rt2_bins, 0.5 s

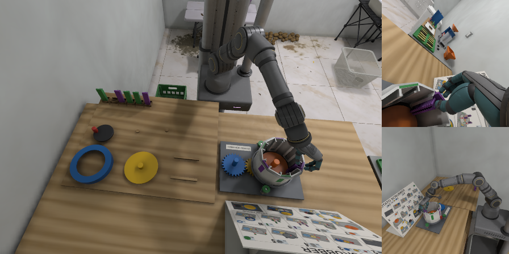R 566 277 1005, 17 4 -98, 48 87 12, 16, tips 13 25 105, 20 54 105, 5 54 105. Base. Camera 830 -87 1621, -53 -4 -85, -8 100 0

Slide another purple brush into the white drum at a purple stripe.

0 120 111 168 128 130 99 192 128 126 128 128 130 128 128 130 128 128 128 128
